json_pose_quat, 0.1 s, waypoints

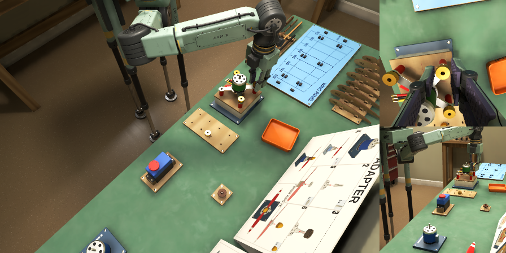R 702 108 967, 0 1 -100, 100 8 0, 25. Camera 1095 -364 1648, -47 24 -85, 56 83 -8
{"arm": {"position": [0.702, 0.108, 0.967], "rotation": [0.002, -0.680, -0.734, -0.002], "gripper": 0.025}}

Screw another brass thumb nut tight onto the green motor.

{"arm": {"position": [0.701, 0.108, 0.966], "rotation": [-0.001, -0.360, -0.933, -0.001]}}
